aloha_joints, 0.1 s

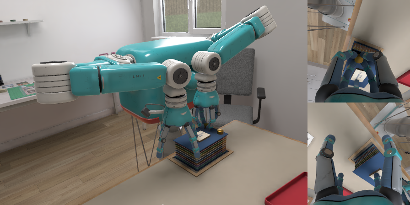R joints 80 77 -69 132 98 -85 -18, 347 -262 950, 0 1 -100, -1 100 1, 126, tips 0 -73 123, 72 0 123, 0 73 124, -72 0 123. L joints 118 11 -91 91 -67 69 165, 319 -103 947, 1 0 -100, 39 92 1, 15, tips 0 14 122, 14 0 122, 0 -14 122, -15 0 122. Torso joints 402. Base. Camera 780 -653 1308, -76 55 -36, 61 79 -8
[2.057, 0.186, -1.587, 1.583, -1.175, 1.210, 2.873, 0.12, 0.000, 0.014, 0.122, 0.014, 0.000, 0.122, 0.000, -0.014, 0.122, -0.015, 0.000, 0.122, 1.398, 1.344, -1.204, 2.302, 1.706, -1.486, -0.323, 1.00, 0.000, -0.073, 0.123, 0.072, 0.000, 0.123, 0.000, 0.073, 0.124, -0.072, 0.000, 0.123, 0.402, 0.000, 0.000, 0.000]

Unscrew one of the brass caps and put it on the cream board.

[2.058, 0.188, -1.582, 1.586, -1.177, 1.209, 2.865, 0.00, 0.000, 0.008, 0.119, 0.006, 0.001, 0.118, 0.000, -0.006, 0.118, -0.007, 0.001, 0.118, 1.400, 1.339, -1.209, 2.304, 1.699, -1.492, -0.316, 1.00, 0.000, -0.073, 0.123, 0.072, 0.000, 0.123, 0.000, 0.069, 0.124, -0.072, 0.000, 0.123, 0.402, 0.000, 0.000, -0.001]
